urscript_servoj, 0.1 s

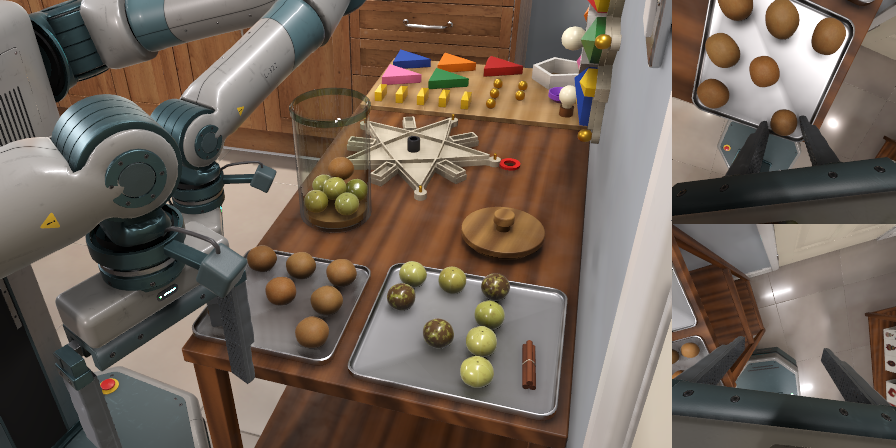R joints 101 41 -86 100 100 -99 76, 605 -221 166, 0 0 -100, -27 -96 0, 128. L joints 106 20 -108 125 95 -72 138, 443 37 32, 0 0 -100, 59 -81 0, 52. Torso joints 580. Base. Camera 925 -511 636, -39 73 -56, 90 44 -5
servoj([1.7714, 0.7073, -1.5059, 1.7450, 1.7524, -1.7349, 1.3350]) # right
rq_move(0) # right
servoj([1.8420, 0.3512, -1.8837, 2.1769, 1.6628, -1.2528, 2.4021]) # left
rq_move(152) # left
set_torso([0.580])
set_base([0.000, 0.000, 0.0000])

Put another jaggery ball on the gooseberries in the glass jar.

servoj([1.8433, 0.3464, -1.8868, 2.1805, 1.6551, -1.2540, 2.4117]) # left
rq_move(158) # left
set_base([0.000, 0.000, 0.0003])
